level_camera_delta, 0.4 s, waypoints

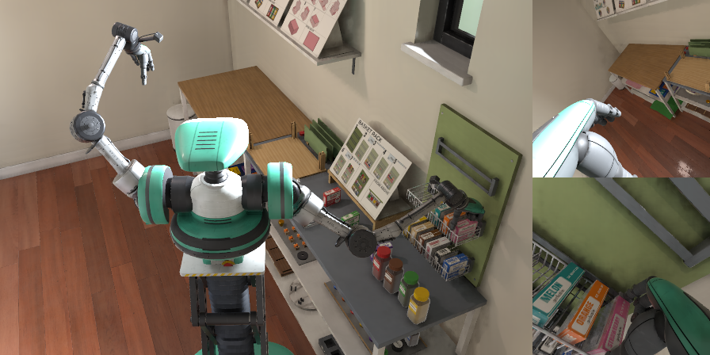R 662 1203 1311, 8 100 2, 92 -8 37, 64, tips 15 -7 124, 15 100 125, 6 43 69, -10 40 60, -22 40 54. L -460 750 1648, 0 100 0, -1 0 -100, 96, tips 15 12 123, 21 -106 124, 4 -106 125, -13 -107 122, -28 -104 102. Base. Camera 1543, -2 60 80, 100 4 0

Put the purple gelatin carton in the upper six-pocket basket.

R496454499500500500501t500499499i500501500m500501505r500500505l501499506 L500500500 B500500500
